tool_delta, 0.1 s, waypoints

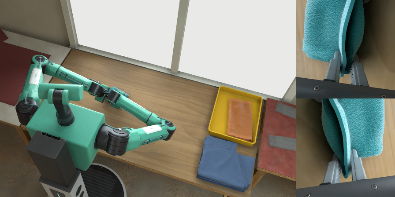R -128 1759 1250, 15 88 44, 40 -46 79, 17. L -219 1759 1292, 28 89 37, -41 46 -79, 16. Base. Camera 1780, 3 81 59, 100 -3 0

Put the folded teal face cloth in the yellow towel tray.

R499502502500500500489 L500497503500500500490 B500501500
